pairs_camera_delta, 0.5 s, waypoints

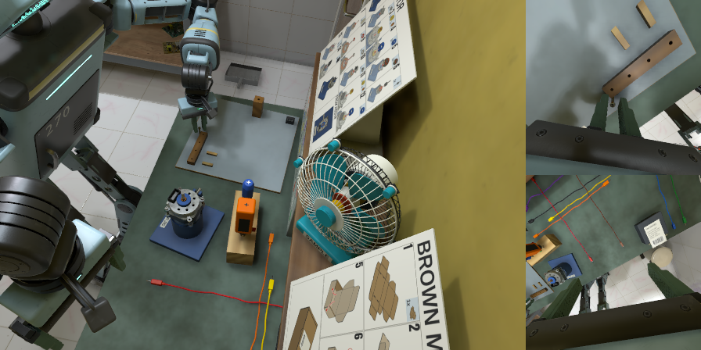R -238 169 495, -9 59 80, -45 69 -56, 110. L -208 -157 1203, -8 59 81, -92 27 -29, 18. Base. Camera 943, 9 -59 -81

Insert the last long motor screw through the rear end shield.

R: position x=+0 y=+0 z=+0 | L: position x=+0 y=+0 z=+0 grip=-10
